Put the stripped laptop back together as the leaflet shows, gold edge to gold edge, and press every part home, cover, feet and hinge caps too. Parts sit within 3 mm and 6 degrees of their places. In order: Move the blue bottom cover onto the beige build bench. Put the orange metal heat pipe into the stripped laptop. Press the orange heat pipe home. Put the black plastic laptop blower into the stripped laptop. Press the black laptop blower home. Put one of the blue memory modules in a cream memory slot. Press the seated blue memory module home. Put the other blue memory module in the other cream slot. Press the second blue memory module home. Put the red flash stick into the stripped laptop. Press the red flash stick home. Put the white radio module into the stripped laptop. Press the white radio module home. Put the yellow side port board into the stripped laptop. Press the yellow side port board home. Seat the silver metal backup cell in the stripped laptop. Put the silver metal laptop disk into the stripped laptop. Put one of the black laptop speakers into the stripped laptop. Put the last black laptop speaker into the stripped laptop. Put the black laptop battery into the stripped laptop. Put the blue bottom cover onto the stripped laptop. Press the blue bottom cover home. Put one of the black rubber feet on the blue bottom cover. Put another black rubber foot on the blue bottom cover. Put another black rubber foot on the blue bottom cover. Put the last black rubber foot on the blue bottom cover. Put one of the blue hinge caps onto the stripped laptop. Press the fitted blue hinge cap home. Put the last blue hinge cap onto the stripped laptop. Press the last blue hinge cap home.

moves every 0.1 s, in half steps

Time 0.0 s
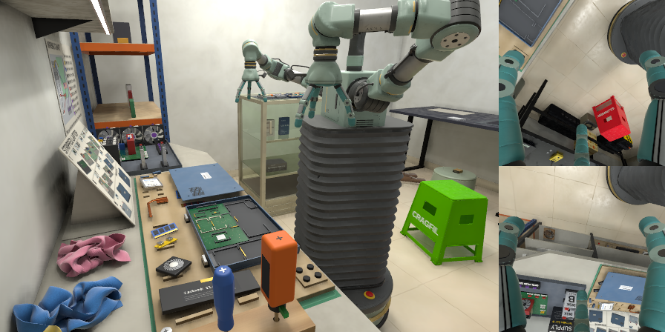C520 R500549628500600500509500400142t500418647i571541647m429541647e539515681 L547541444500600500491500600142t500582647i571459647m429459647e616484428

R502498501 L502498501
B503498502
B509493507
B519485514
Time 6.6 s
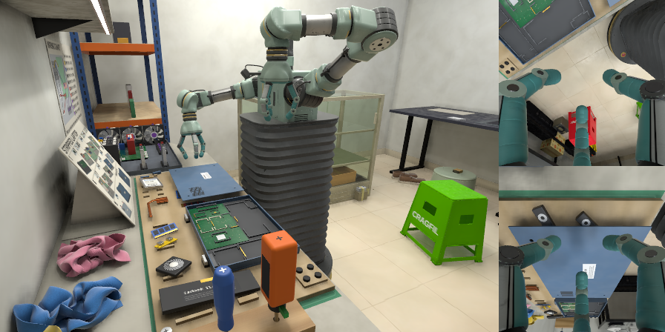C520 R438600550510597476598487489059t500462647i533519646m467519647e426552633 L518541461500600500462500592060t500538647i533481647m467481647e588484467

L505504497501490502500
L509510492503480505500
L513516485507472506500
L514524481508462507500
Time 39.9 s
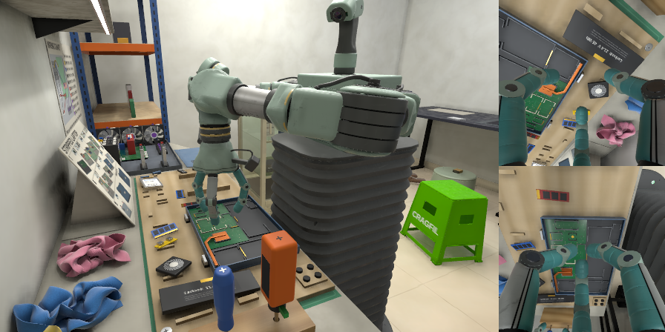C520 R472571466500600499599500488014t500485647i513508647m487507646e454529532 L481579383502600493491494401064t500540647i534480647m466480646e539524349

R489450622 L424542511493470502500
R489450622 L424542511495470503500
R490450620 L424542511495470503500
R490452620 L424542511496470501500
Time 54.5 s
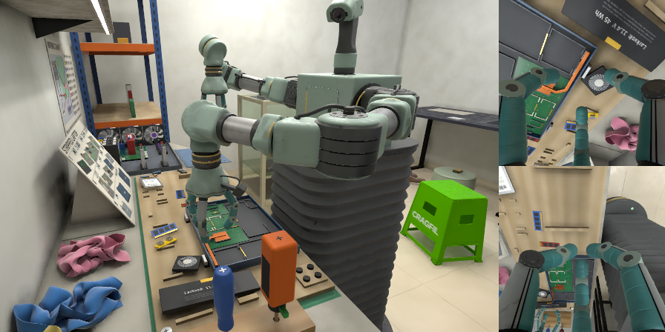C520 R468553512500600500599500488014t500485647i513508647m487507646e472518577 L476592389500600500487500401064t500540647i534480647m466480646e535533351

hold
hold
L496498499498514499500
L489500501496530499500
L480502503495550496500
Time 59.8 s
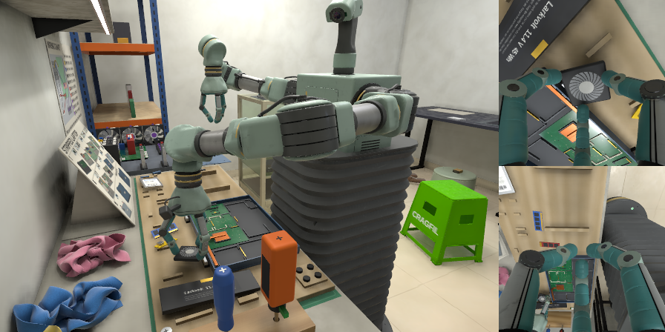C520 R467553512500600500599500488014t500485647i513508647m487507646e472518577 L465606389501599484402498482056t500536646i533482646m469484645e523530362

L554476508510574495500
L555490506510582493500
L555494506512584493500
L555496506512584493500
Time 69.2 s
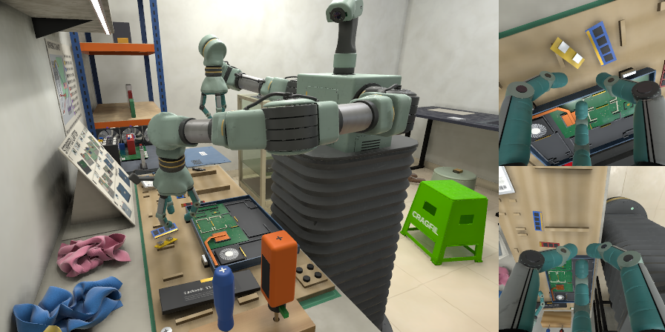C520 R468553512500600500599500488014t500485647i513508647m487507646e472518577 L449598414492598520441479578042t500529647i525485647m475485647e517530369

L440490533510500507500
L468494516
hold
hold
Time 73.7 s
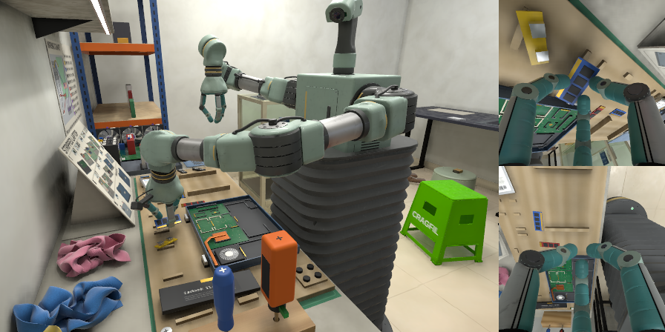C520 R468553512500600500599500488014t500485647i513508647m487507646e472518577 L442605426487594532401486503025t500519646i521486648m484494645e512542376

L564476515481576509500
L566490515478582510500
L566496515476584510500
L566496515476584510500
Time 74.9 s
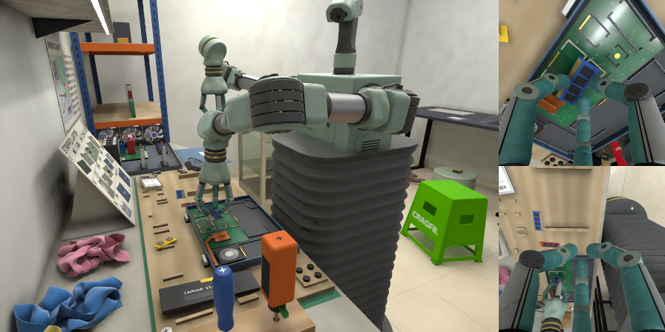C520 R468553512500600500599500488014t500485647i513508647m487507646e472518577 L473604433495600500494500600025t500519646i521486648m484494645e512523377

L533534508
L518530501
hold
hold
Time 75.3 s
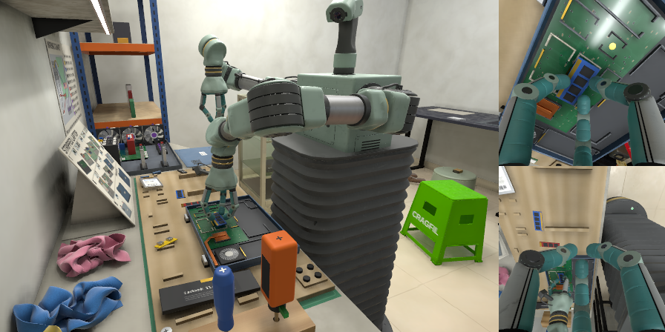C520 R468553512500600500599500488014t500485647i513508647m487507646e472518577 L477609434494600498505503600025t500519646i521486648m484494645e511524377

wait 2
L502500499500504500500
L503504497498510501500
L503506497497512503500
L503506497
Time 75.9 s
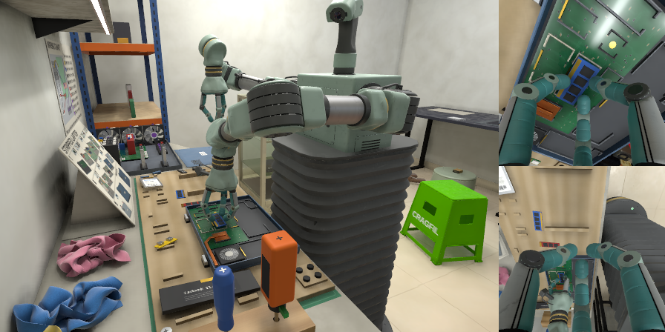C520 R468553512500600500599500488014t500485647i513508647m487507646e472518577 L477610434493600497508503600025t500519646i521486648m484494645e511525378

L502506499
L502506499499502502500
L502504499
L502504501
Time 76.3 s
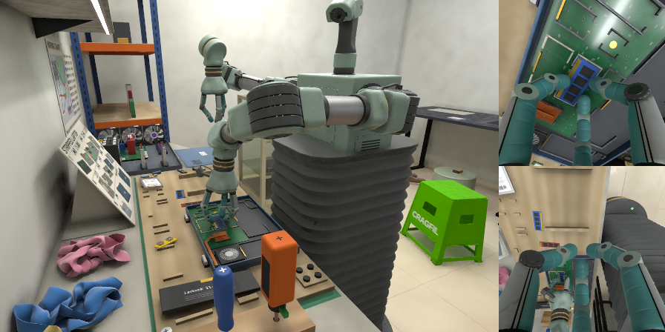C520 R468553512500600500599500488014t500485647i513508647m487507646e472518577 L477611434492600497511504599025t500519646i521486648m484494645e511525378

L502504499
L502498499t500497499i491507496m504499499
hold
hold
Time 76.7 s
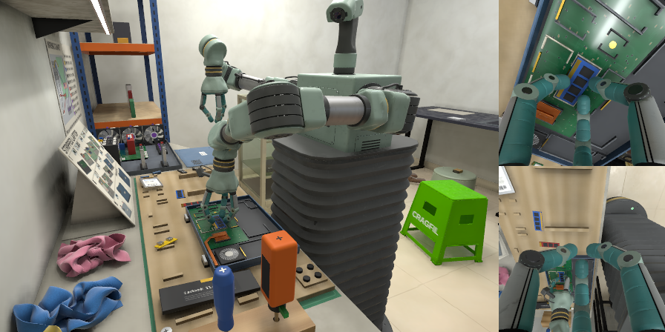C520 R468553512500600500599500488014t500485647i513508647m487507646e472518577 L477611434492600497511504599024t500518646i521486648m484494645e511525378

hold
hold
hold
hold
Lt500499499i492506496m503499499
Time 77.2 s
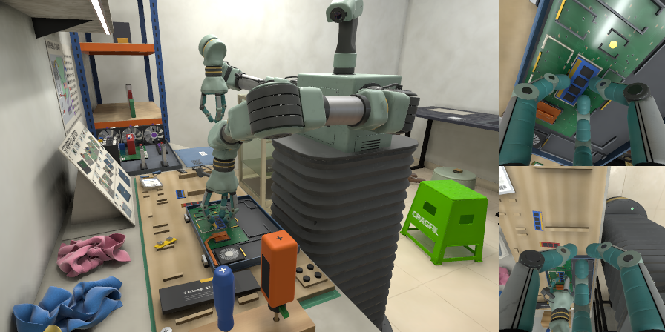C520 R468553512500600500599500488014t500485647i513508647m487507646e472518577 L477611434492600496511504599024t500518646i521486648m484494645e511525378

Lt500504500i497503497m498496500
Lt500509501i503500499m493493501
Lt500510501i504499499m491492501
Lt500509501i505498500m493494501
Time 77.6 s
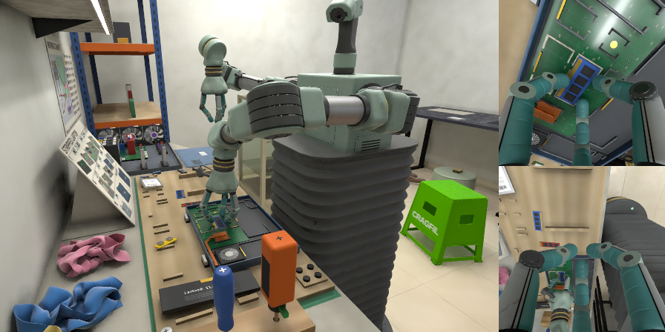C520 R468553512500600500599500488014t500485647i513508647m487507646e472518577 L477611433492600496511505599035t500524645i523486646m478488646e511525378

Lt500508501i503499500
Lt500507502
hold
L502498499t500502501i498501500m501501500
L502494499t500497499i494503498m506503498
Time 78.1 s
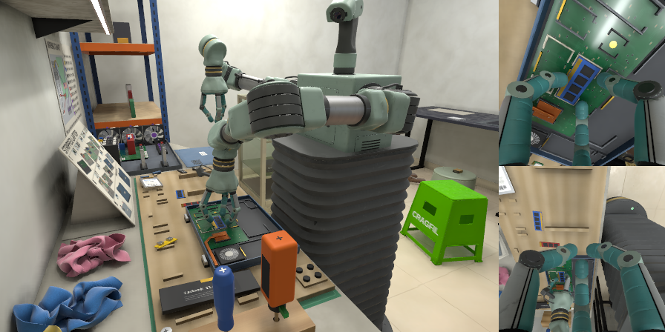C520 R468553512500600500599500488014t500485647i513508647m487507646e472518577 L477611434492600497511504599042t500530646i525486647m475486646e511525377

L502488501t500493498i490506497m510506497
L502482501t500499500i502499500m498499500
L502482501t500502501m495497502
hold
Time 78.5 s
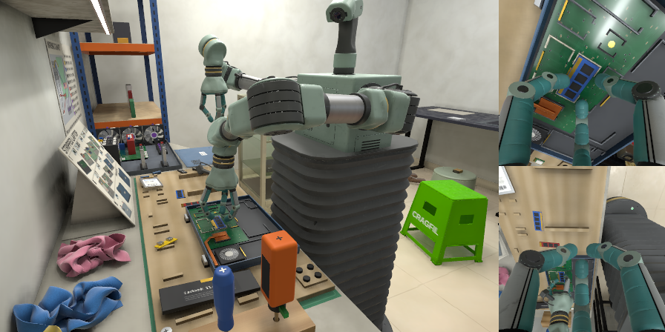C520 R468553512500600500599500488014t500485647i513508647m487507646e472518577 L477609434492600496511504599039t500528646i523487646m477486646e511523378

hold
hold
Lm501500500
Lt500491500i493504500m508505500
L499498496501500498500t500488500i491505500m510506500
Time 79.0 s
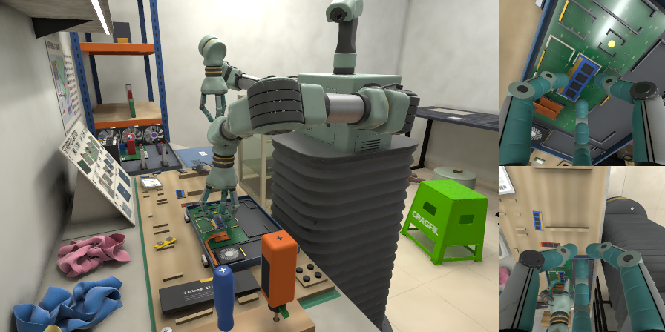C520 R468553512500600500599500488014t500485647i513508647m487507646e472518577 L477609434492600496511504599032t500523647i522488646m480488647e511523378

L497498495501500496500t500488500i490505500m511506500
L496498493504500495500t500493500i490506500m505503500
L497498495504500495500t500495500i496502500m505503500
L495500494t500496500i496502500m504502500
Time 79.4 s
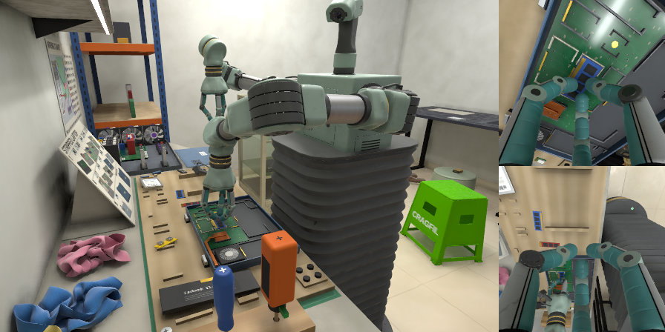C520 R468553512500600500599500488014t500485647i513508647m487507646e472518577 L476609433495600498511503599012t500513647i513493646m488493647e512524377

L497500495501500496500t500497498i496502498m505503497
L497500495501500496500t500490495i487508493m513508492
L497500495502500494500t500498499i497502498m504502498
L499502496t500495498i494504497m507504497
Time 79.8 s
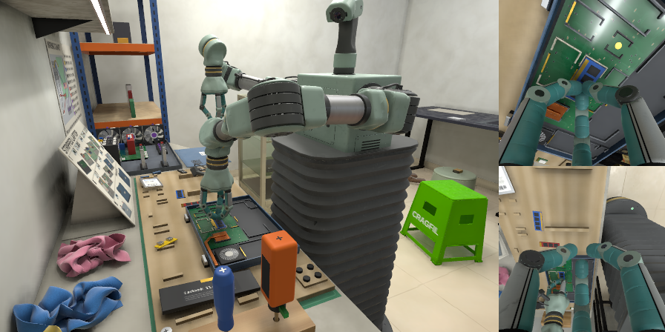C520 R468553512500600500599500488014t500485647i513508647m487507646e472518577 L475609432497600499511502599000t500509645i507496644m494496644e512524377

L501502498502500494500t500490495i488507492m513507492
L502504499m513508491
L502504499503500497500t500504502i503497502m497498502
L504504499i503497503m495497503
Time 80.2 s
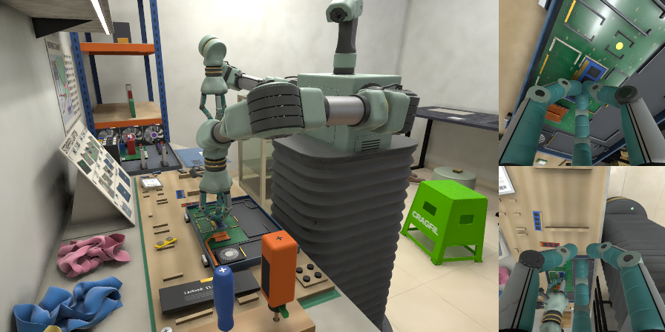C520 R468553512500600500599500488014t500485647i513508647m487507646e472518577 L475610432500600500511500599001t500509645i508496645m493496645e511525377

L502504499
L502504499500500500500t500501501m498499501
L502504499
L502504499
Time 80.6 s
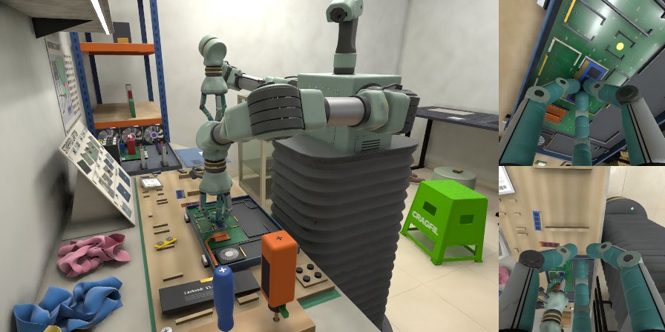C520 R468553512500600500599500488014t500485647i513508647m487507646e472518577 L475611432500600500511500599006t500511646i509494646m491495646e511526377

L502506499
L502508499
hold
L502498499m499500501
Lt500501501
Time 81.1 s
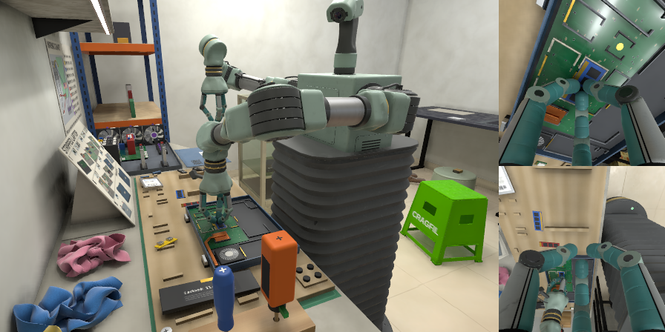C520 R468553512500600500599500488014t500485647i513508647m487507646e472518577 L475611432500600500511500599006t500511646i510494646m491494646e511526377

hold
hold
Lt500501500
hold
R501502498500502500500t500492500i507504500m493504500 L502488499t500502500
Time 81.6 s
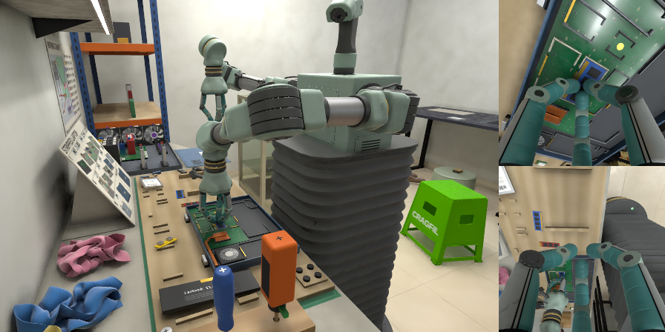C520 R468553512500600500599500488014t500485647i513508647m487507646e472518577 L475611432500600500511500599006t500511647i510494646m491495647e511526377

R494510492500506500500t500486500i512507500m488507500 L502466499
R484522485500510500500 L506436495t500499500
R475532478500514500500t500494500 L512406489t500499500
R468542474500518500500 L526392476
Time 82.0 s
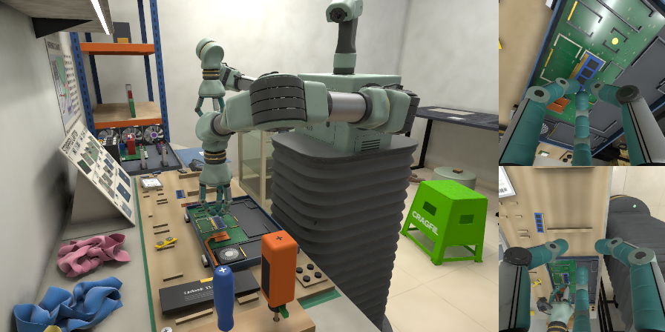C520 R465556510501600500599499484040t500472647i524514647m476513646e470520576 L476602431500600500511500599007t500512647i510494646m490494647e513520376

R461550470499522502500 L541390460
R458556467499524502500 L556402444
R454558464499526502500 L569416429
R454560464500526500500 L576426420
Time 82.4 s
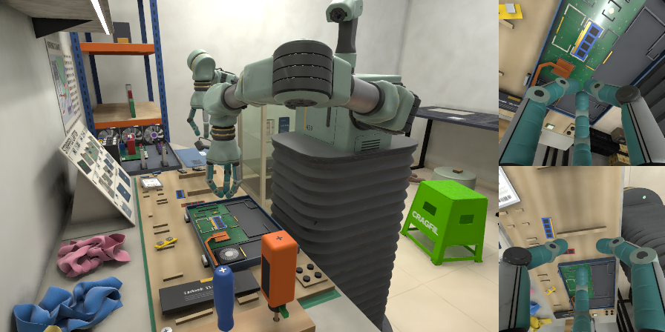C520 R457566505500600500596500470041t500471647i525515647m475514646e467525571 L484585423500600500511500599007t500511647i510494646m490494647e523508367

R454560464500526500500 L581434415
R454560464500524500500 L581436415
R454558466501524502500 L583438416
R454558466501524502500 L583436416
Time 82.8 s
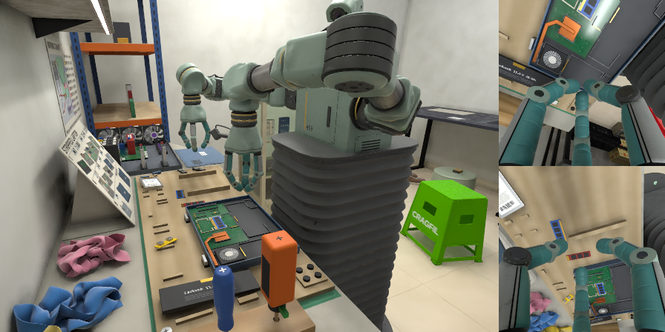C520 R450575499501600500591499458041t500471647i525515647m475514646e463532566 L495576410499600500511500599007t500511647i510494646m490494647e541501355

R454558466499526502500 L584436414
R456560466499526502500 L582436413
R456560466499526502500 L581438415
R457556469499524502500 L581438417
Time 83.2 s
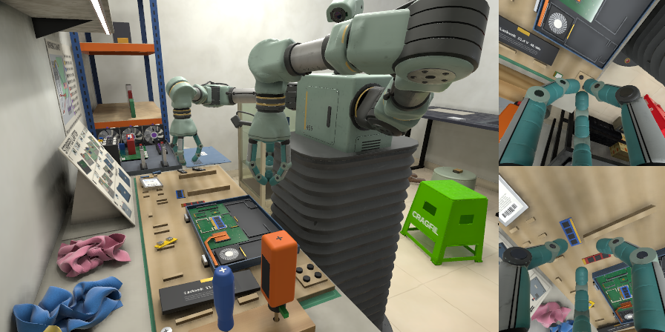C520 R442586493500600500583500445041t500471647i525515647m475514646e461538559 L509565395499600500511500599007t500511647i510494646m490494647e562498345

R460550472499522502500 L580440419
R467540476499518502500 L571446427
R474532482500514500500 L557456442
R483522487500510500500 L538468461
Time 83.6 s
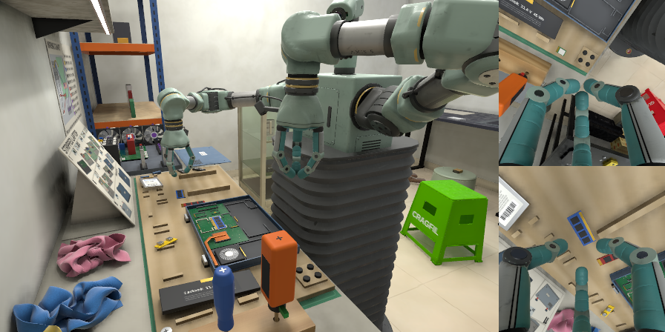C520 R435595488500600500575500434041t500471647i525515647m475514646e459543553 L523555381499600501511499599007t500511647i509494646m490494647e582499341

L521480479
hold
L504496501
hold
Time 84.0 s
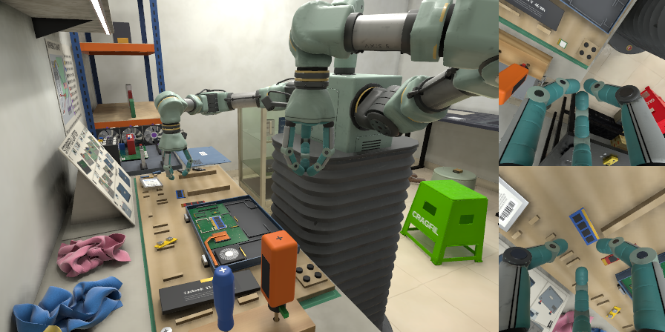C520 R433597487500600500573500432041t500471647i525515647m475514646e459544552 L526552378500600501511499599007t500511647i510494646m490494647e586499341

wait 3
R501498502
hold
hold
R501496502
hold
hold
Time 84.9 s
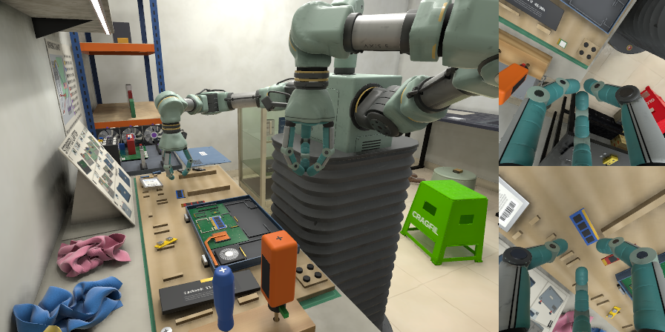C520 R433597487500600500573500432041t500471647i525515647m475514646e459544552 L526553378500600500511500599007t500511647i510494646m490494647e585499341

R501516502
R501536504
R502560507
R500570506499500502500
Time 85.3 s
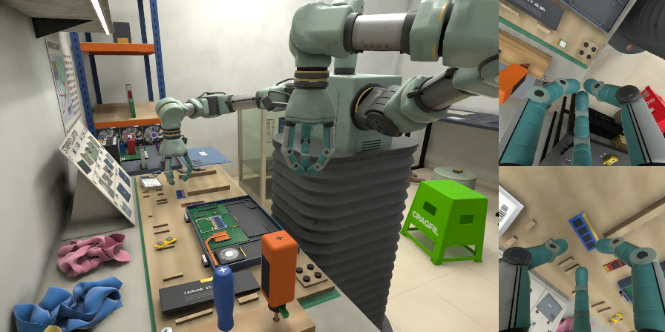C520 R433602488500600500573500432041t500471647i525515647m475514646e459547553 L526553378500600500511500599007t500511647i510494646m490494647e585499341

R502568507
R501556504
R501540502
R502528501
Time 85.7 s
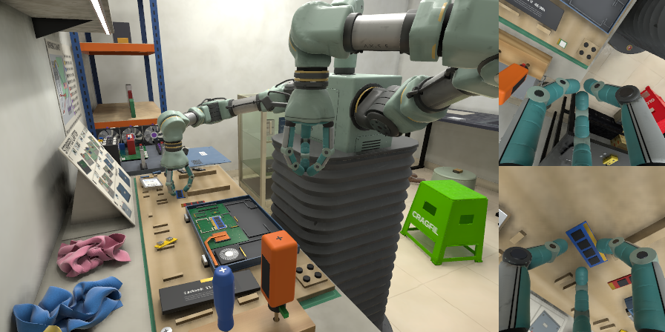C520 R433614488500600500573500432041t500471647i525515647m475514646e461553553 L526552378500600500511500599007t500511647i510494646m490494647e585499341

R502516501
hold
hold
Rt500504500i496498500m504498500 L499498502
Rt500512500i490494500m510494500
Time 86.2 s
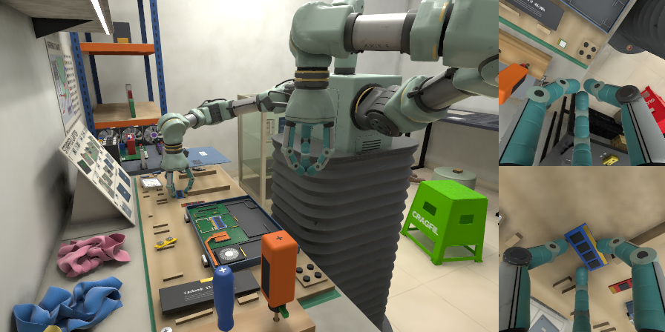C520 R433615488500600500573500432040t500472647i525514647m476514646e461554553 L526552378500600500511500599007t500511647i510494646m490494647e585499341

Rt500512500i489494500m510494500
Rt500500499i497498499m502499499
R501504502t500501497i495497497m503499497
Rt500503497i494496496m505499497
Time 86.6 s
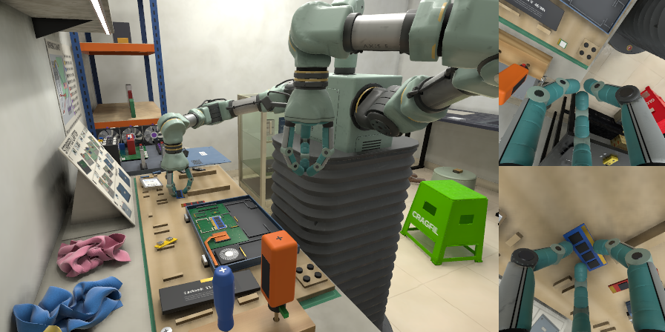C520 R433615488500600500573500432029t500478646i522512647m481509646e461554553 L525553378500600500511500599007t500511647i510494646m490494647e585499341

R501504502
R501506502
Rm504500498
hold
R501508502
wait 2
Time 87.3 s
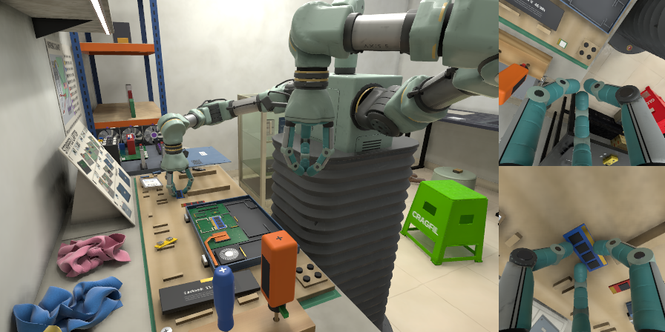C520 R433615488500600500573500432028t500479646i521512645m482508645e461554553 L526553378500600500511500599007t500511647i510494646m490494647e585499341

hold
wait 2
R503484503
R504460501 L501496502
R509436490498488501500
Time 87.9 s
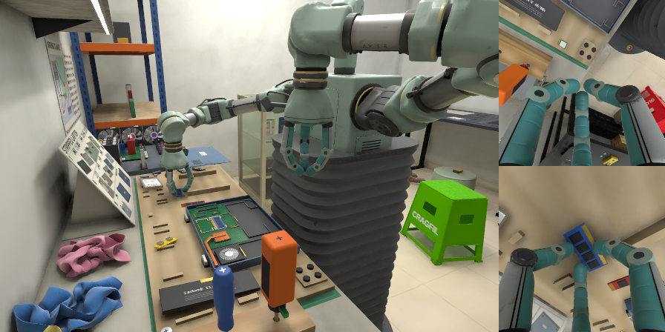C520 R433612488500600500574500432027t500480645i522512646m482508645e461553553 L525553378500600500511500599007t500511647i510494646m490494647e585499341

R517428478498474499500
R525444464500450500500
R530466455502430501500
R532484449502418501500
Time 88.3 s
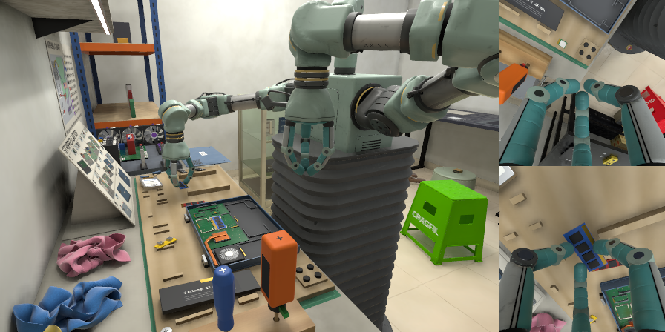C520 R437604482500600500591500457027t500480645i522512646m482508645e458547550 L526552378500600500511500599007t500511647i510494646m490494647e585499341

R534494447500414500500
R534496447500412500500
R534498447500412500500
R534496449500412500500
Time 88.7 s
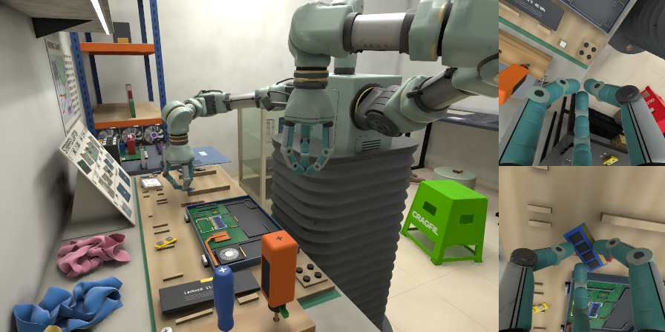C520 R442603472500600500600500508027t500480645i522512646m482508645e456544542 L525552378500600500511500599007t500511647i510494646m490494647e585499341

R534498449500412500500
R534496449500412500500
R534498449500412500500
R532496449500414500500
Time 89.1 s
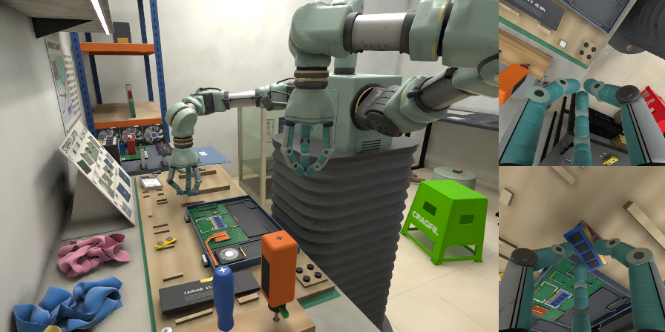C520 R448603463500600500582500557027t500480645i522512646m482508645e455541534 L526552378500600500511500599007t500511647i510494646m490494647e585499341

R532496447498414499500
R534498449498414499500
R534498449500412500500
R534498449500412500500
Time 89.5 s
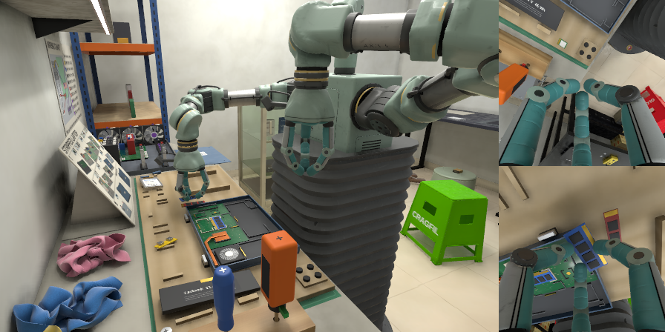C520 R453603454500600500543500590027t500480645i522512646m482508645e454538525 L526552378500600500511500599007t500511647i510494646m490494647e585499341

R532496449499412502500
R532496449499412502500 L501498502
R534498449500412500500
R534498449500412500500
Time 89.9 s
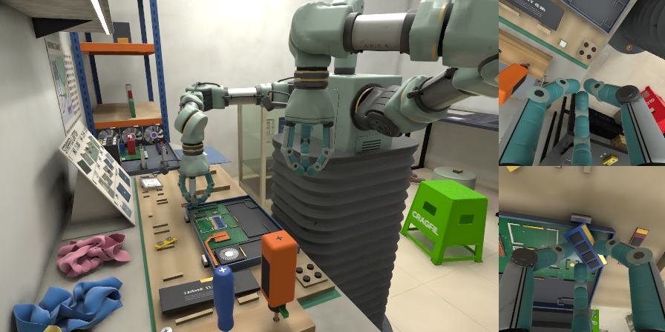C520 R459603445499600500491500600027t500480645i522512646m482508645e455534516 L526552378500600500511500599007t500511647i510494646m490494647e585499341

R534498449500412500500
R533496451500412500500e510490445
R533498451500414500500e512492445
R531502451498416499500e512498443 Le497494503
